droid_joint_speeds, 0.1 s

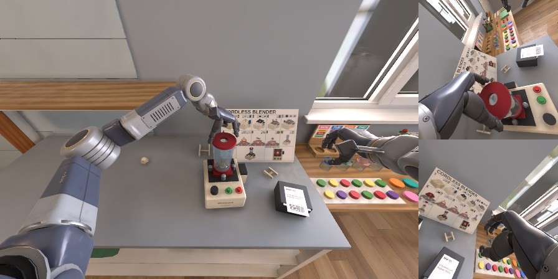R joints 88 98 -73 120 66 -58 50, 483 -323 331, 33 -2 -94, 94 -10 33, 38, tips 15 20 124, 24 74 126, 6 74 125, -10 40 66, -22 39 60. L joints 20 90 -69 69 89 -73 -11, 578 3 292, 0 0 -100, -51 86 0, 96, tips 15 12 123, 24 -103 125, 7 -105 126, -10 -42 58, -22 -40 53. Torso joints 604. Base. Head 6 39. Camera 119 8 656, 77 9 -64, 11 -99 0

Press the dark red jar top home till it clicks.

[0.00, 0.00, 0.00, 0.00, 0.00, 0.00, 0.00, 0.60, 0.000, 0.000, 0.000, 0.000, 0.000, 0.000, 0.000, 0.000, 0.000, 0.000, 0.000, 0.000, 0.000, 0.000, 0.000, -0.01, 0.01, 0.01, -0.02, 0.00, -0.01, -0.01, 0.00, 0.000, 0.000, 0.000, 0.000, 0.000, 0.000, 0.000, 0.000, 0.000, 0.000, -0.006, -0.013, 0.000, 0.000, 0.000, 0.000, 0.000, 0.000, 0.00, 0.00, 0.00]
